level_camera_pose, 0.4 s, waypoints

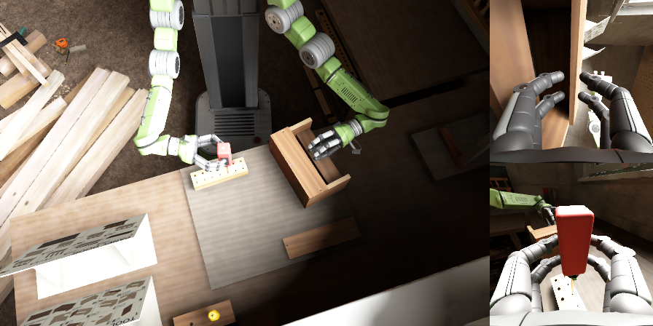R -97 1175 516, 98 16 -13, -13 -2 -99, 35, tips 19 -23 145, 18 28 147, -18 28 146, -18 -23 145. L 221 1246 555, -86 24 -45, -21 -97 -11, 23, tips 18 19 147, 18 -19 146, -18 -19 147, -18 19 146. Base. Camera 2208, -2 92 38, 100 2 0
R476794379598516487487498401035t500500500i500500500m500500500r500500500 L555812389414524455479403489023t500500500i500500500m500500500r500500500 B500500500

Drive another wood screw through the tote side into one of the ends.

R476795379598517487487499401020t500538479i500445465m500446466r500549468 Li500499500m500499500
